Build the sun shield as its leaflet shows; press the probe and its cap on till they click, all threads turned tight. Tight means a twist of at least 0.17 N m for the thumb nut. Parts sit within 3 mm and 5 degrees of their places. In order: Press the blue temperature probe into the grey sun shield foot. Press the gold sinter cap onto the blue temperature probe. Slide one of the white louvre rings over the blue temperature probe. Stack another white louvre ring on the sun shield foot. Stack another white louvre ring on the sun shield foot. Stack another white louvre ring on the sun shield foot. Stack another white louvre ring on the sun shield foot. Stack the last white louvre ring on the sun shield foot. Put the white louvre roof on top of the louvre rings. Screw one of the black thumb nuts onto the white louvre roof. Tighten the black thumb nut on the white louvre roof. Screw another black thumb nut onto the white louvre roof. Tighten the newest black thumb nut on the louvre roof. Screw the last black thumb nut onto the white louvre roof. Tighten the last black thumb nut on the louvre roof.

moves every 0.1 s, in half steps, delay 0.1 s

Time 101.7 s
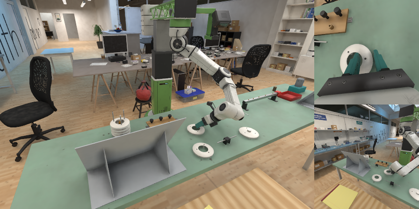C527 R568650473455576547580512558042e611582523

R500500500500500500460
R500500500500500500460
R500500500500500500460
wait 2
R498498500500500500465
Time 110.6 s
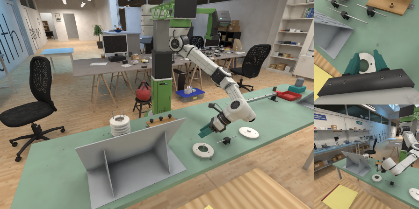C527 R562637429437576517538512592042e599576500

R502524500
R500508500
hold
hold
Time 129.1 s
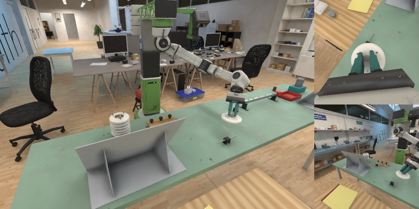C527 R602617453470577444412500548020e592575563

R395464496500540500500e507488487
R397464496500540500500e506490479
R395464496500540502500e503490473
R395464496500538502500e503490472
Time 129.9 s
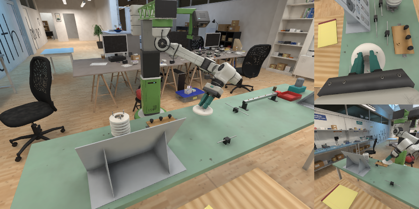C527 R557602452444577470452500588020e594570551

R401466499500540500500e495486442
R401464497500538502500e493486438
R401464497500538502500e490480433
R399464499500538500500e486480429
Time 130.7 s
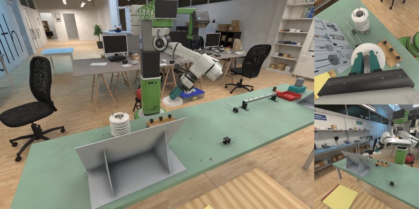C527 R513587451437577506509499600020e587561520

R403476499500538502500e456480418
R403482499500538500500
R403490499500536500500
R405498499500536500500
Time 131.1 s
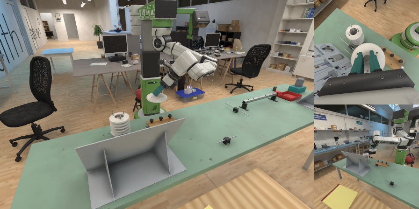C527 R492584451441577524537499593020e575557502

R405506499498538500500
R403514499498538500500e420490431
R403522499500538500500e410494434
R405526499500538500500e402498439
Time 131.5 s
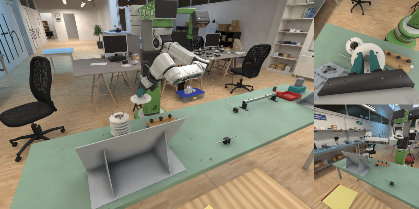C527 R472586451450577540562499578020e557555487

R405530497500536500500e399494445
R409530496500536500500
R415534498498534500500
R427536498498528500500
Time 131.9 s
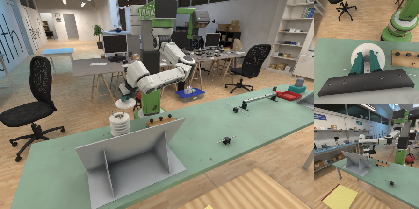C527 R452593451463576553581499558020e534555476

R456538499498518500500
R482538500
R496524500
R500508500500500500500
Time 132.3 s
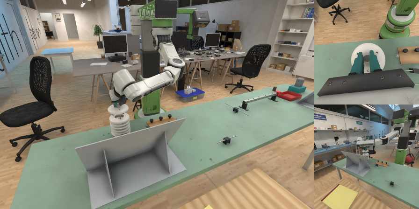C527 R446601451467577555586500552020e525557475

hold
R500498500
R500500500
R500508500
R502518500
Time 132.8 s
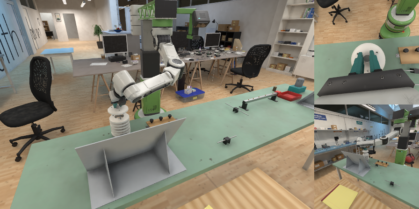C527 R446601450467577555586500551020e525558475

R502526500
R500530500
R500530500e498508502
R500526500
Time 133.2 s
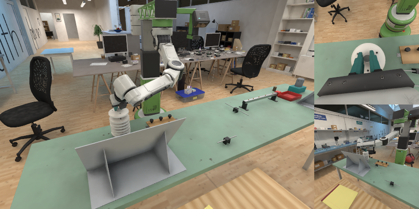C527 R446607450467577555586500551020e524560476

R500514500
hold
hold
R500500502500500500510
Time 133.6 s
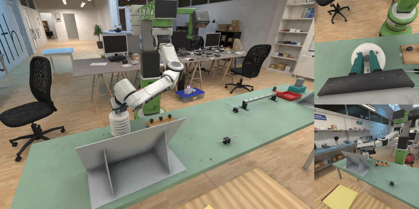C527 R446610450467577555586500551020e524561476

hold
R500498500
hold
hold
hold
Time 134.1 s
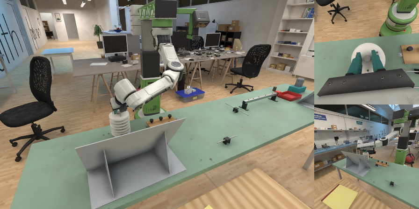C527 R446610450467577555586500551030e524561476

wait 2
R500482500
R502462504500500500512
R515446512496492498500
R535446522493484495500
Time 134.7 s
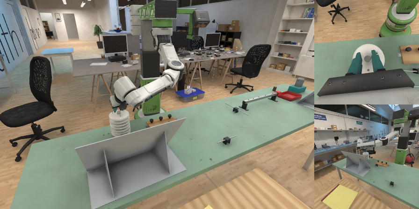C527 R446605451467577555585500552030e528559476

R554468532491476491500e593486524
R563494541489470489500e605496536
R567510545490468487500e602502545
R568518547492468487500
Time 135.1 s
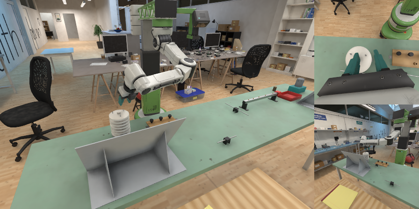C527 R458599458463583541574499568042e549557483

R567524545492470485500
R567528545492470483500
R567530543494468483500
R567534543496468482500e564496553
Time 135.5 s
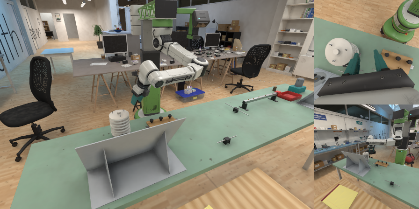C527 R473605468465590527555496583042e566558495

R565536543496470482500e558492552
R565536543496470482500
R567538543496470482500
R567538543496470482500
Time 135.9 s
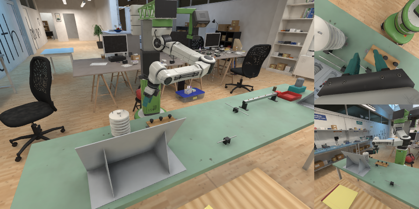C527 R488613477472595516533494594042e579558507

R567538543496470482500
R567538543496470482500e539492556
R567536545496468480500
R567536545496468480500
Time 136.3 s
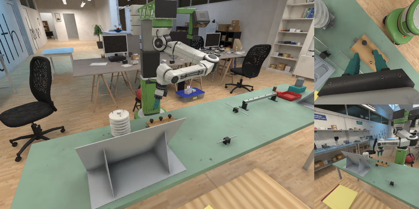C527 R502622486482598507510494599042e588557520

R567538545498470482500
R565540543498470482500e527500557
R559546542496472484500e520502554
R552552534496476486500
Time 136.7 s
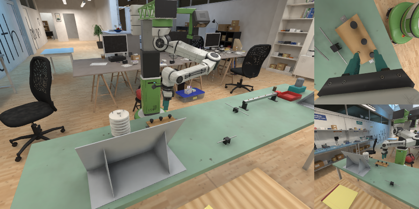C527 R517630496494600502486498599042e593558533

R533550520499486490500
R513540509e494534521
R502522504500498498500e496526515
Re497512506
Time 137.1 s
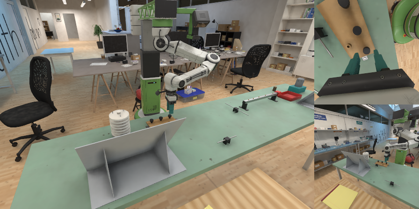C527 R523640499500600500477500597042e594563539

hold
hold
R500514498
R498530498e491532513
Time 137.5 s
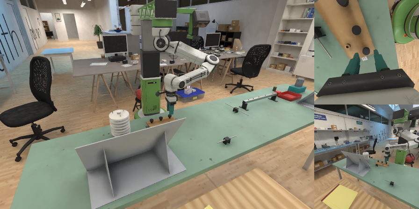C527 R523641499500600500476500597042e593564539

R498534498e487546524
R500530500e490534519
R500518500e495516509
hold
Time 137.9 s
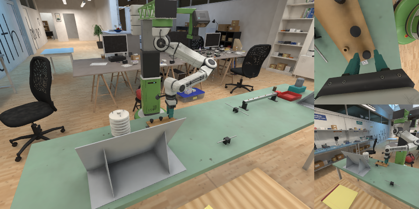C527 R523648499500600500476500597042e591571542

hold
R500500500500500500460
R500500500500500500460
R500500500500500500460
hold
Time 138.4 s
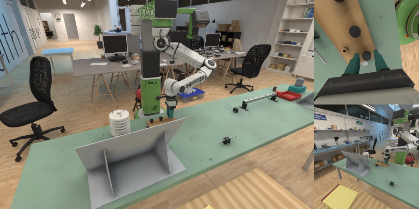C527 R523648499500600500476500597040e591572542

R500500500500500500460
hold
hold
hold
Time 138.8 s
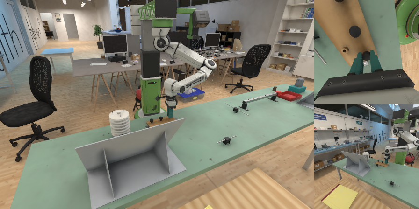C527 R523648499500600500476500597023e591572542

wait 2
R500478500
R496456498
R483438490500502500500
R465428480500504500500e494480446
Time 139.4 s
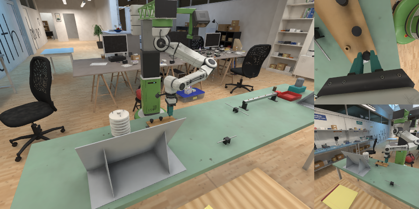C527 R521640498500600500477500597023e592569540

R444432466500506500500e478486416
R427440456500508500500e460498398
R420446451500508500500e447498391
R418448451500506500500e442494394
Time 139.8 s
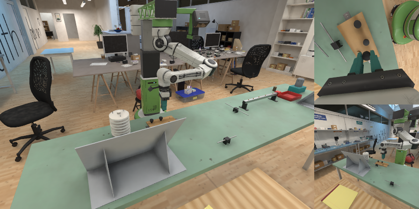C527 R507626490500600500482500598023e584567520

R418448451500506500500e436490401
R418448453500508500500e431484405
R420448453500508500500e430478413
R420448451500508500500e424474418
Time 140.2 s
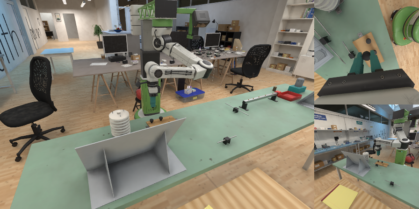C527 R489615479500600501487499599023e569564499

R420446451498508500500e425470426
R420448453498508500500e426468434
R418450451498508500500e421464439
R418452449500508500500e417464445
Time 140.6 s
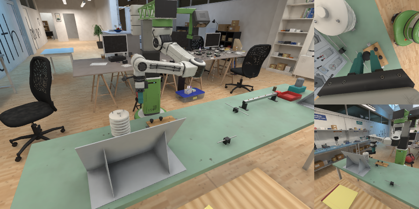C527 R471603469501600500493500600023e551556484

R416458449500508502500e416466453
R413466447498508502500e415468459
R411478446498508500500e407472464
R411488446500506500500e408480472
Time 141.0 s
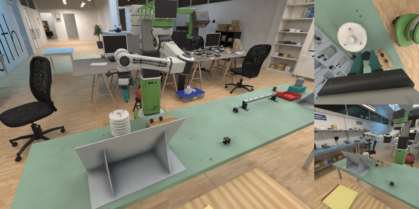C527 R452596457501600501500499600023e532549475

R422506453498506500500e417490481
R439522463498506500500e439502491
R465534478e464512498
R487538491e486516502
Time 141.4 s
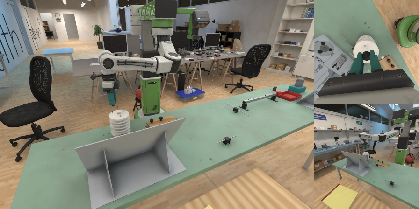C527 R439600450501600501503499600023e517549472

R498526498
hold
R502500500
hold
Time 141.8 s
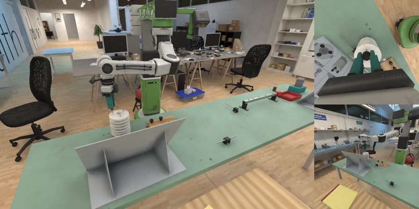C527 R438603449501600500503500600023e517550472

hold
hold
R500506502500486500500
R500512502500474500500
R500514502500474500500
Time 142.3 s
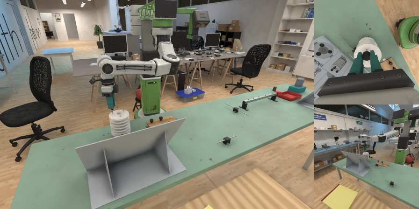C527 R439604449500600500496500600023e517552473

R502514500500480500500
R502516500500488500500
R500516500
R500514500
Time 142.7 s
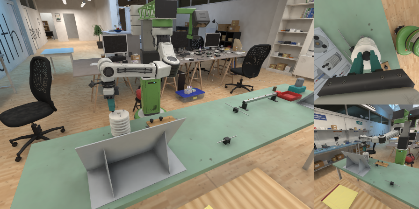C527 R439607449500600501484500599023e517554473

hold
hold
R502502500500546500500e502490498
R502502500500594500500
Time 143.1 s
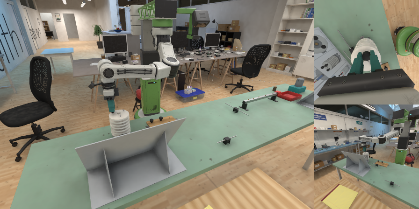C527 R438608449500600501488500599023e517554473

R502502500500610500500e502482496
R502502500498612500500
R502502500498614500500
R502502500500614500500e504486498
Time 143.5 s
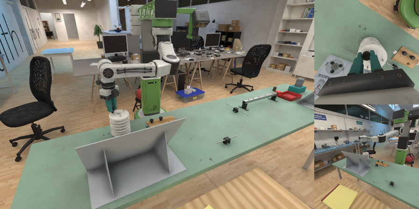C527 R438608449500600500564500577023e518551472

R502502500500612500500
R502502500498612500500
R502502500498612500500e504486498
R502502500500614500500
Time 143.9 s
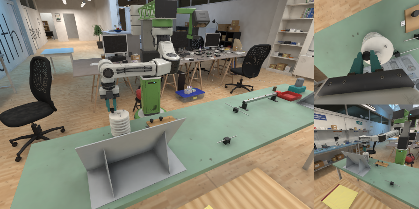C527 R438608449500600500600500505023e518548472

R502502500500614500500
R502502502498612500500e506490499
R502502502500612500500
R502502502500614500500
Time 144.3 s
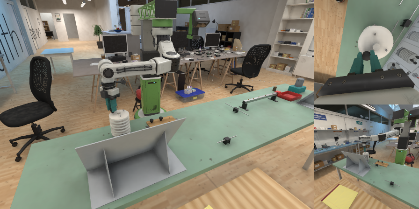C527 R438608449499600499571500429023e518546472

R502502502500614500500e500490498
R502502500500612500500
R504502500500612500500
R504502500500614500500e498492498
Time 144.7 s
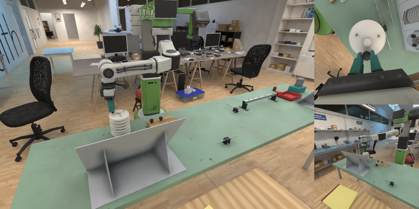C527 R438608449499600500495500400023e518545471

R504500500500614500500
R502500500500612500500
R502500500498612500500e498492498
R502500500498614500500
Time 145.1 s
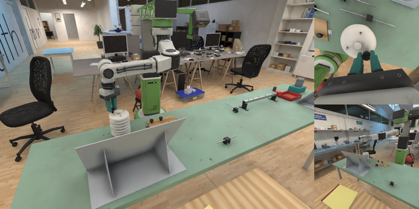C527 R438608449499600501422500437023e518543471

R504500500498614500500e498490498
R504500500498612500500
R504500500500612500500
R502500500500614500500e502494500
